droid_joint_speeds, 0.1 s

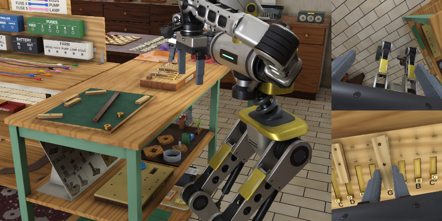R joints 87 136 -85 79 -84 82 -18, 21 -720 866, 16 -12 -98, -64 -77 -1, 21. L joints 125 45 -89 113 124 -103 72, 333 161 1040, 0 0 -100, 0 -100 0, 110. Torso joints 290. Base. Camera 845 1227 1371, -35 -87 -35, -93 38 1

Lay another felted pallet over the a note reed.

[0.07, -0.10, -0.18, -0.38, -0.04, -0.14, 0.02, 1.00, 0.00, 0.00, 0.00, 0.01, 0.00, 0.01, 0.00, 0.00, 0.002, 0.000, 0.000, 0.00]
